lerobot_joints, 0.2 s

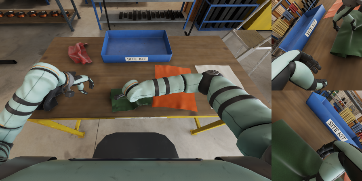R joints 66 23 -82 107 60 -108 133, 410 24 22, 0 -1 -100, 100 2 0, 50, tips 13 5 104, 17 67 105, 3 67 105. L joints 13 51 -9 133 86 -103 52, 374 240 107, -11 -2 -99, -90 44 9, 24, tips 13 -21 104, 18 -57 105, 4 -58 105. Torso joints 303. Base. Head 0 55. Camera 100 2 556, 52 0 -86, 0 -100 0
{"right_j1.pos": 66.4, "right_j2.pos": 23.3, "right_j3.pos": -82.4, "right_j4.pos": 106.5, "right_j5.pos": 60.4, "right_j6.pos": -108.4, "right_j7.pos": 132.9, "right_grip.pos": 62, "right_thumb_x.pos": 12.8, "right_thumb_y.pos": 4.8, "right_thumb_z.pos": 104.3, "right_index_x.pos": 17.3, "right_index_y.pos": 67.4, "right_index_z.pos": 105.2, "right_middle_x.pos": 2.9, "right_middle_y.pos": 67.2, "right_middle_z.pos": 105.1, "left_j1.pos": 13.3, "left_j2.pos": 50.8, "left_j3.pos": -8.6, "left_j4.pos": 133.0, "left_j5.pos": 85.7, "left_j6.pos": -103.1, "left_j7.pos": 52.1, "left_grip.pos": 30, "left_thumb_x.pos": 12.5, "left_thumb_y.pos": -20.9, "left_thumb_z.pos": 104.4, "left_index_x.pos": 17.6, "left_index_y.pos": -57.5, "left_index_z.pos": 105.1, "left_middle_x.pos": 3.8, "left_middle_y.pos": -58.0, "left_middle_z.pos": 105.0, "t1.pos": 302.7, "forward.pos": 0.0, "left.pos": 0.0, "turn_left.pos": 0.0, "pan.pos": 0.0, "tilt.pos": 55.0}

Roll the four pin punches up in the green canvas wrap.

{"right_j1.pos": 67.4, "right_j2.pos": 23.7, "right_j3.pos": -81.2, "right_j4.pos": 107.2, "right_j5.pos": 62.2, "right_j6.pos": -109.5, "right_j7.pos": 132.7, "right_grip.pos": 44, "right_thumb_x.pos": 13.8, "right_thumb_y.pos": 32.7, "right_thumb_z.pos": 100.3, "right_index_x.pos": 17.7, "right_index_y.pos": 51.0, "right_index_z.pos": 102.3, "right_middle_x.pos": 3.1, "right_middle_y.pos": 57.4, "right_middle_z.pos": 103.1, "left_j1.pos": 13.2, "left_j2.pos": 50.8, "left_j3.pos": -8.6, "left_j4.pos": 132.9, "left_j5.pos": 85.7, "left_j6.pos": -103.1, "left_j7.pos": 52.0, "left_grip.pos": 30, "left_thumb_x.pos": 12.5, "left_thumb_y.pos": -21.0, "left_thumb_z.pos": 104.4, "left_index_x.pos": 17.7, "left_index_y.pos": -57.2, "left_index_z.pos": 105.0, "left_middle_x.pos": 3.3, "left_middle_y.pos": -58.4, "left_middle_z.pos": 105.1, "t1.pos": 302.9, "forward.pos": 0.0, "left.pos": 0.2, "turn_left.pos": 0.0, "pan.pos": 0.0, "tilt.pos": 55.0}
